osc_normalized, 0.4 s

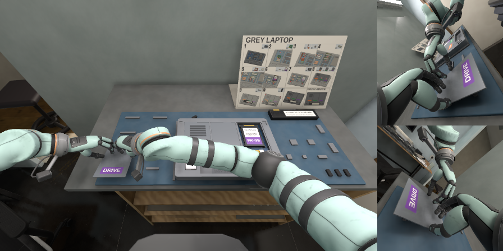R 413 208 52, 14 24 -96, 47 84 28, 22, tips 12 21 105, 20 56 105, 5 56 105. L 412 278 52, 14 -23 -96, -48 83 -27, 21, tips 12 -22 105, 20 -56 105, 5 -55 105. Base. Head 0 43. Camera 139 2 525, 64 0 -77, 0 -100 0

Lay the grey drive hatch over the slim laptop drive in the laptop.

[0.003, -0.025, 0.040, 0.000, 0.000, 0.000, 0.82, 0.001, 0.006, 0.001, 0.000, 0.000, 0.000, 0.000, 0.000, 0.000, 0.005, -0.026, 0.040, 0.000, 0.000, 0.000, 0.84, 0.001, -0.008, 0.000, 0.000, 0.000, 0.000, 0.000, 0.000, 0.000, 0.000, 0.000, 0.000, 0.000, 0.000]
